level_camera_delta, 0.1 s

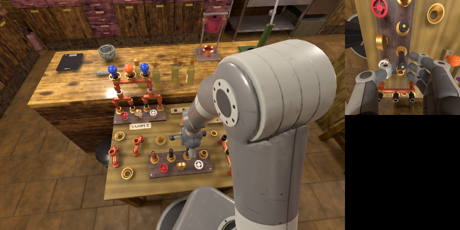R 88 765 329, 2 100 2, -10 -2 99, 31, tips 0 -28 176, 30 24 178, 0 26 178, -30 24 178. Base. Head 32 55. Camera 922, 0 82 57, 100 0 0

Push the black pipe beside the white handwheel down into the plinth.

R500481500497500501499t500500500i500501500m500500500r500501500 B500500500 E499500
